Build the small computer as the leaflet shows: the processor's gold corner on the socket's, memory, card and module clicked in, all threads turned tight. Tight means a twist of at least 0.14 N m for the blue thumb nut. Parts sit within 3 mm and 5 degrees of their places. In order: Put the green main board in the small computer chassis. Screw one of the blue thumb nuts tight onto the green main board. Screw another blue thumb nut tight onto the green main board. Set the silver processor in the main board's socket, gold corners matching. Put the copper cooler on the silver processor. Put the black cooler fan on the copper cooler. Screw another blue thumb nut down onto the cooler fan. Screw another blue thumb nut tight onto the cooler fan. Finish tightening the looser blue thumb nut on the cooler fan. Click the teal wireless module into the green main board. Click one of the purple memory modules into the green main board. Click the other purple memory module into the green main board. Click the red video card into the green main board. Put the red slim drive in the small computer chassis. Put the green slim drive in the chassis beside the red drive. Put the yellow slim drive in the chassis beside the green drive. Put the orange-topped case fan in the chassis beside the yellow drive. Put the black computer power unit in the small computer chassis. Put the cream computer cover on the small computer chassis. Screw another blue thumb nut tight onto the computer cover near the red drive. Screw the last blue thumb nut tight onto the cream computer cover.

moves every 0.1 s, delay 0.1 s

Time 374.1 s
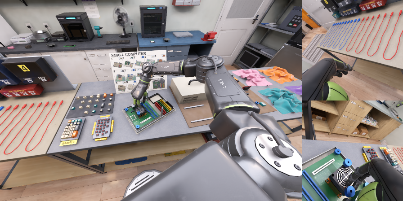C548 R483620351500600500456500410029t516522625i524568626m506566625r490541557l478541551e547551337 L356585244500600500589500455096t515512623i521394624m504394625r487393622l472396602e384579168 E472548

R502499499500447500500i500499499r500500503l501499506
R502498499501447499500i500498500m500498501r500500502
R502499500501448499500t499501500r500500502l501499504
R502499500500447500500m500499500r500500502l500500502
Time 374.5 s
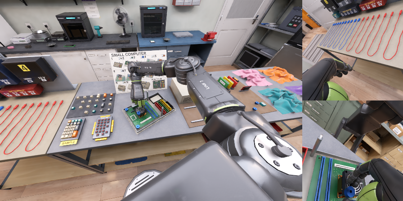C548 R484620350500600500534499406028t516525625i524568625m506569626r490540562l479539558e529551335 L356585243500600500589500455096t515512623i521394624m504394625r487393622l472396602e385579169 E472548

R502499500501447500500r500500502
R502499501501447499500r500500502e486485495
R502499501501446499500r500500502
R502499500500447500500
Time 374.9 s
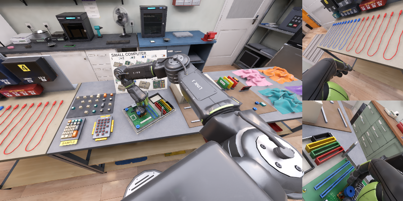C548 R484620351501600500592499460027t515525625i524568625m506568625r490540565l478539559e523545334 L356584244500600500589499455096t515512623i521394624m504394625r487393622l472396602e384578169 E472548

R502498501500447500500
R502499501500448500500
R501499500500447500500
R501499500500447500500
